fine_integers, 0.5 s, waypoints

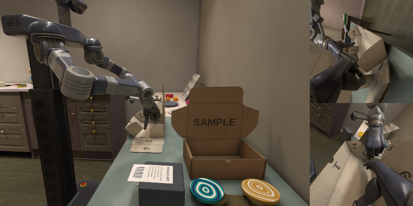R 484 -37 43, 1 1 -100, 15 99 1, 96, tips 15 -25 115, 21 119 116, 3 116 119, -13 120 113, -28 114 95. L 507 94 51, 63 -2 -78, 2 100 -1, 0, tips 14 -42 124, 16 -54 126, 7 -45 63, -10 -43 56, -22 -41 51. Base. Camera 614 -932 357, -11 97 -21, 99 11 -1
48356,-3749,4284,2432,31231,98,9600,1506,-2528,11514,2083,11860,11633,350,11646,11879,-1252,11989,11338,-2850,11379,9530,50746,9404,5105,167,24655,-192,0,1430,-4203,12447,1613,-5442,12616,667,-4513,6290,-991,-4335,5582,-2154,-4130,5095,0,0,0

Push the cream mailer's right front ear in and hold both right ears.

43869,-9250,11174,-347,30404,1595,9600,1523,-1507,12088,2076,10675,12335,390,10878,12378,-1252,11026,12001,-2831,10725,9971,50815,9548,4387,208,24767,-65,0,1754,-5829,11834,1970,-3553,11859,667,-4512,6275,-1004,-4364,5556,-2081,-4045,5178,-16,10,-2
